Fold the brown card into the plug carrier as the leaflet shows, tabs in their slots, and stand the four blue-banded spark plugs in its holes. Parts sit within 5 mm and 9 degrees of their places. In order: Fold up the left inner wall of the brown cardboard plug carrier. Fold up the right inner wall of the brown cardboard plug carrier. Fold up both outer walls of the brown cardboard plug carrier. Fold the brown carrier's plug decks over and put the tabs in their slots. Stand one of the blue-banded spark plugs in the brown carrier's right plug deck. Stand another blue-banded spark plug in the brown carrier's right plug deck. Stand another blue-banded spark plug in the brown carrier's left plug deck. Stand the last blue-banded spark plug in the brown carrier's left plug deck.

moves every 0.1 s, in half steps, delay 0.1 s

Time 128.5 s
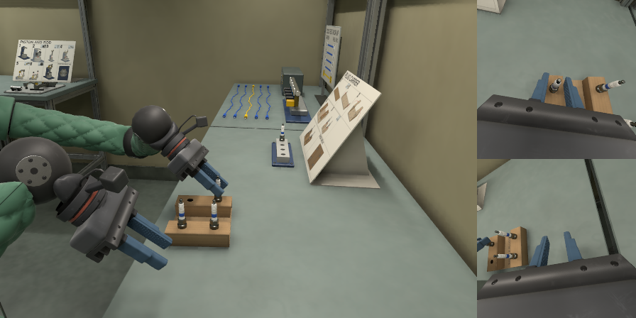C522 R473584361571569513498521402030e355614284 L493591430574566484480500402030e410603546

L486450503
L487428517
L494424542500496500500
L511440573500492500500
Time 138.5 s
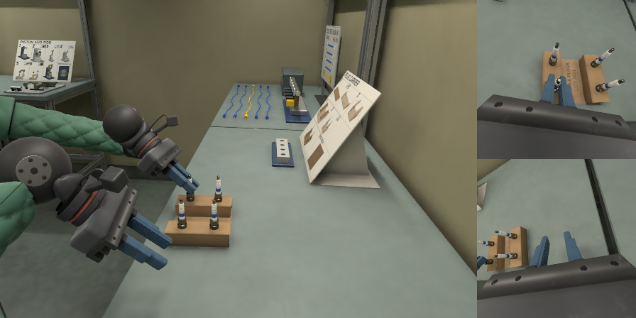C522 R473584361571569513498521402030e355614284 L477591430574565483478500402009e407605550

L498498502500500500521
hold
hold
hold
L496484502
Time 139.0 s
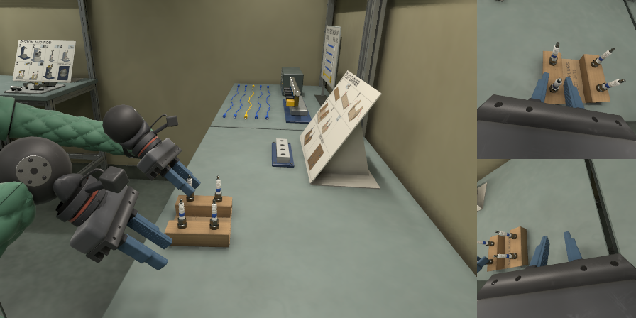C522 R473584361571569513498521402030e355614284 L477591430574566483478500402030e407605551

L490460502
L480436507500500500530
L471422517
L464424536
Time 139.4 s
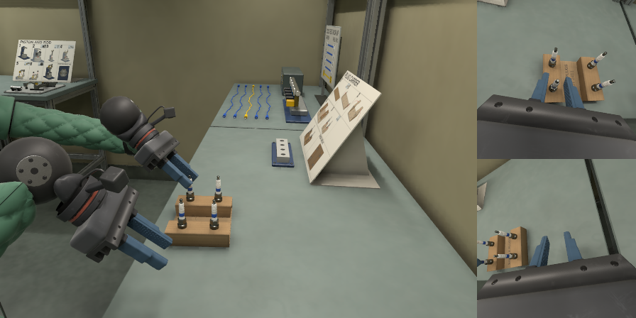C522 R473584361571569513498521402030e355614284 L475585430574566483478500402030e408602550

L455448558
L452464574
L452474578
L459478568
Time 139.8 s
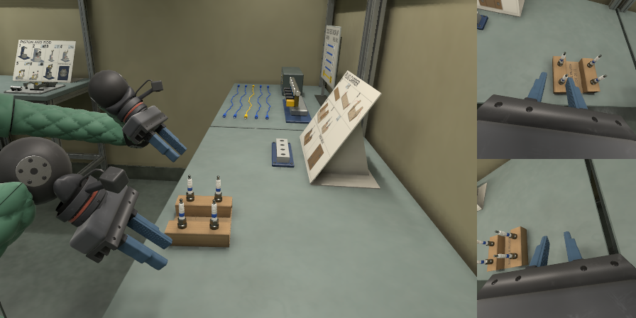C522 R473584361571569513498521402030e356614284 L467573441574565483478500402049e405597559

L465484554
L478490533
hold
L498496502
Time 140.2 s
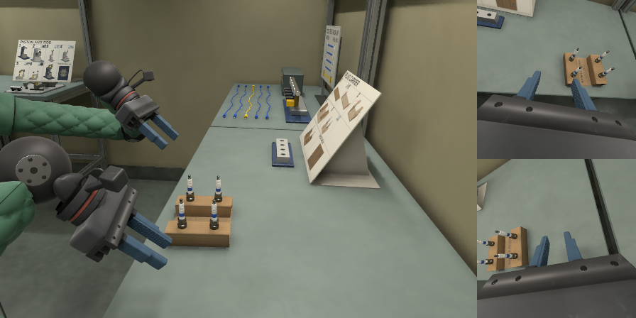C522 R473584361571569513498521402030e355614284 L460570453574565483478499402060e400595569

hold
hold
hold
hold
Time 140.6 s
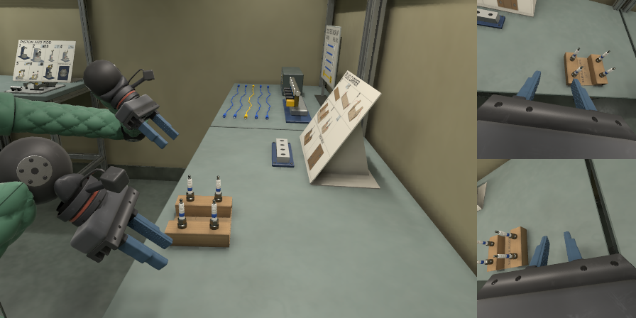C522 R474584361571569513498521402030e356614284 L460570453574566483478500402060e399595569

hold
L498498500
hold
hold
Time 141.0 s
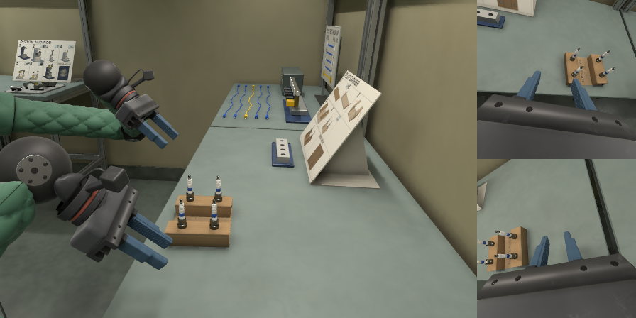C522 R473584361571569513498521402030e356614284 L460570453574566483478500402060e399595569

hold
hold
hold
hold
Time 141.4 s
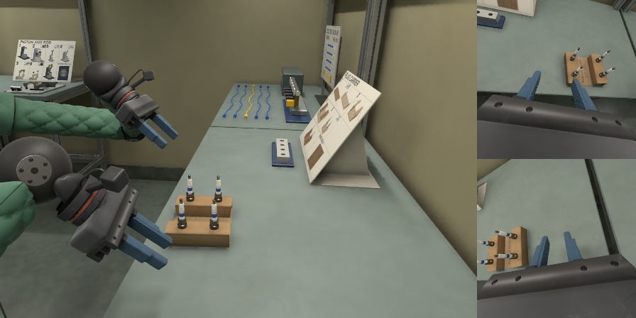C522 R473584361571569513498521402030e356614284 L460570453574566483478500402060e399595569

done
